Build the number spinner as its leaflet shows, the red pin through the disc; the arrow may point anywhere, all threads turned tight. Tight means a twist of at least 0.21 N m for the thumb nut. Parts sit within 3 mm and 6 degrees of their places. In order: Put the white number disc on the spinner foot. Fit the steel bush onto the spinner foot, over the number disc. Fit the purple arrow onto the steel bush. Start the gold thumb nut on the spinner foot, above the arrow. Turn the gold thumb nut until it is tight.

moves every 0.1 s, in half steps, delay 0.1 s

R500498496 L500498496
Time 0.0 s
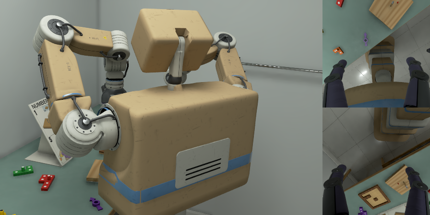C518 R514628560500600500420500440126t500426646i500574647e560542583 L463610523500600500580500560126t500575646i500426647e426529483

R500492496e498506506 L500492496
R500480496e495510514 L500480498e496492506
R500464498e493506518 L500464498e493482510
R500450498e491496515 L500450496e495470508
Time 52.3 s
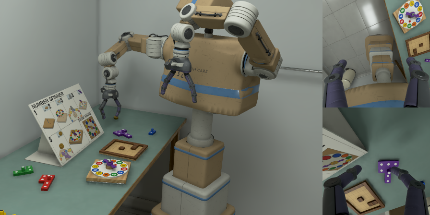C518 R437655686500600499576500564064t500460646i500540647e459559727 L519588563500600500421500562126t500575646i500426647e565513536

R498502618500486500500e570492529
R502500618500486502500
R504502617500486502500
R506504617502486502500
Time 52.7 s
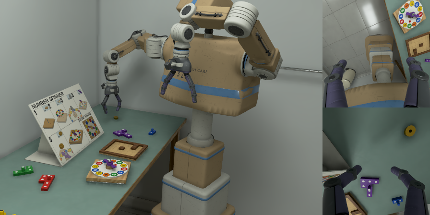C518 R435656711500600499570500571064t500460646i500540647e475556734 L519588563500600500421500561126t500575646i500426647e565514536

R508510609502486500500e520496505
R509522595502488500500e508510503
R509534577502490500500
R505536546
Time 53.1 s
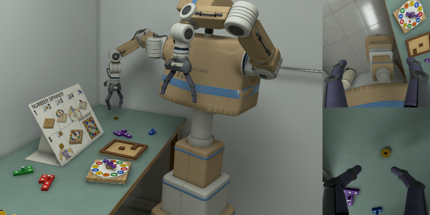C518 R437659734501600500563500578064t500460646i500540647e479555735 L519588563500600500421500561126t500575646i500426647e565514536

R503530520
R502516504500498502500
hold
hold
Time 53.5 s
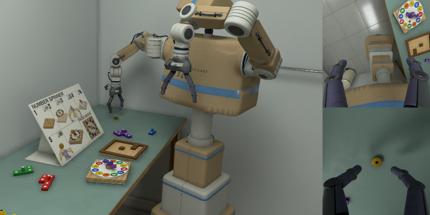C518 R437666741500600500561500580064t500460646i500540647e478559735 L519588563500600500421500562126t500575646i500426647e565514536

R504510500t500505500i500495500
R506526500
R506538500502500500500t500505500i500495500
R504540500t500505500i500495500
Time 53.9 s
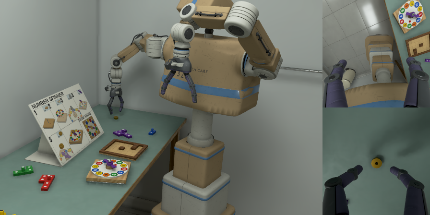C518 R437667741500600500560500580060t500462646i500538647e477561735 L519588563500600500421500562126t500575646i500426647e565514536

R502534500t500505500i500495500
R502524500t500505500i500495500
R504510500t500505500i500494500
Rt500505500i500494500
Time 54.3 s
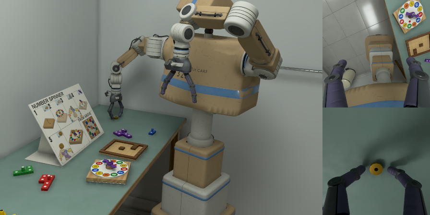C518 R437676741500600500560499580046t500469646i500532647e475566734 L519588563500600500421500562126t500575646i500426647e565514536

Rt500505500i500494500
Rt500505500i500494500
Rt500505500i500494500
R502498500t500505500i500494500
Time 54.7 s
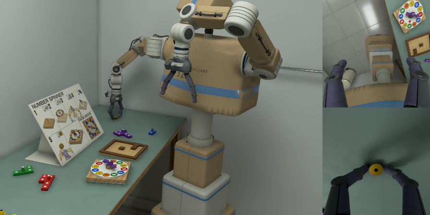C518 R437677741500600501560500580033t500475646i500525647e475566734 L519588563500600500421500561126t500575646i500426647e565514536

Rt500505500i500494500
Rt500501500i500497500
Rt500503499i500494498
Rt500506498i500489496
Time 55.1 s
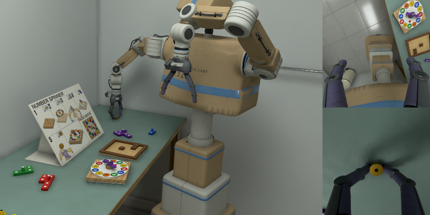C518 R437677741500600501560500580026t500479646i500521648e475566734 L519588563500600500421500561126t500575646i500426647e565514536

Rt500509497i500486495
hold
R502494498t500510497
R502478498e508494503
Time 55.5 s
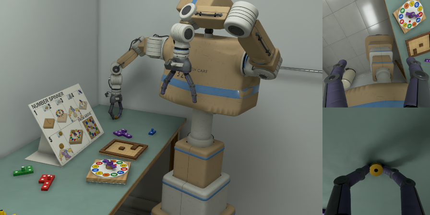C518 R437677741500600501560500580023t500480646i500519647e475566734 L519588563500600500421500562126t500575646i500426647e565514536

R504458500
R504436498
R503420492500498500500
R500416470500490500500
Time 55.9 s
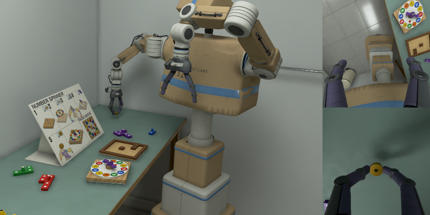C518 R437667741500600501560499580023t500480646i500519647e477561735 L519588563500600500421500562126t500575646i500426647e565514536

R498430446498482500500e508462501
R494450417498474500500
R491468397498466500500
R492482385500462500500
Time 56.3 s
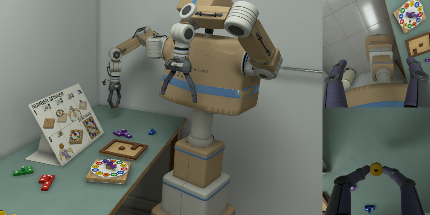C518 R436655730500600501551500586023t500480646i500519647e480552735 L519588563500600500421500561126t500575646i500426647e565514536

R492492383500462500500e447508484
R493496379498460500500e437514479
R493498377498460500500e422518468
R497498377498460500500e413518458
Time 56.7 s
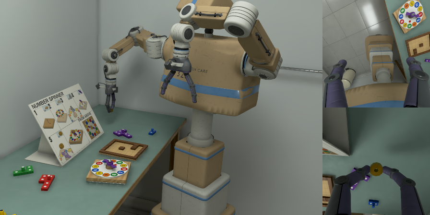C518 R434653702499600501521500598023t500480646i500520647e469552732 L519588563500600500421500561126t500575646i500426647e565514536

R499496378500460500500e408520447
R501496380500458500500e408524437
R503496378498458500500
R507496378498460498500
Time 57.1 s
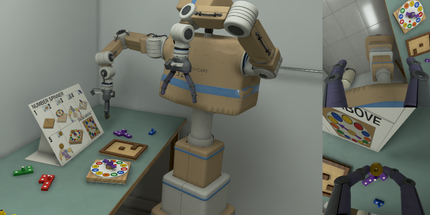C518 R433653677499600501491499600023t500480646i500519647e450556722 L519588563500600500421500562126t500575646i500426647e565513535

R509496378498460498500
R510498382500460500500
R515498379498458500500
R517496381498458500500
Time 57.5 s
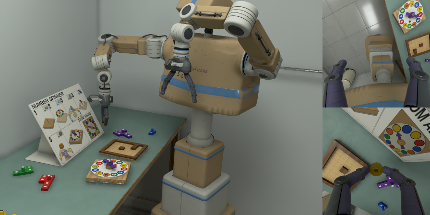C518 R434653651500600500462500592023t500480646i500519647e432560701 L519588563500600500421500562126t500575646i500426647e565513536

R519496381500458500500
R523496381500460500500e472502364
R525496381498460500500e486492367
R527496380498458500500e496480367
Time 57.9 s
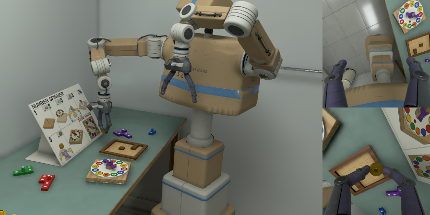C518 R438653625500600501436500577023t500480646i500519647e423563674 L519588563500600500421500561126t500575646i500426647e565513536

R529496382498458500500e510484366
R530496384498460502500
R535494382498460502500
R536498386500460500500
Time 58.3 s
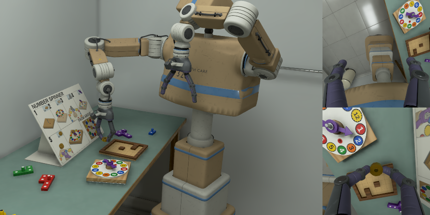C518 R443653600500600500416500555023t500480646i500519647e424560647 L519588563500600500421500561126t500575646i500426647e565513536

R536496386500458500500
R534498396498462500500
R531500410498468502500
R523506435498478502500
